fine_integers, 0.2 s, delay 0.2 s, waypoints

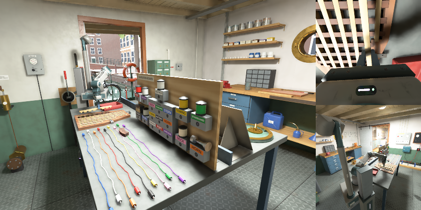R 140 -660 943, 0 1 -100, -39 92 1, 15. Base. Camera 389 -2240 1348, 20 95 -25, 98 -21 -2
13966,-66021,94336,-6218,30778,160,1541,0,0,0

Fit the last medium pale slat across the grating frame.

12597,-67698,92197,-5004,30994,163,65,6,0,8
